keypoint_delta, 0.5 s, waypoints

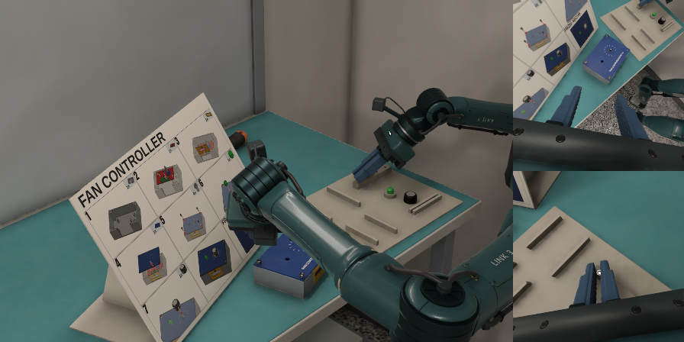R 200 898 1561, -71 71 -6, -8 1 100, 8. L 9 735 1103, 8 77 63, 99 0 -12, 50. Base. Camera 1783, -1 49 87, 100 2 0

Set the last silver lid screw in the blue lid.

R501462500499501506500501491 L500500500 B500500500
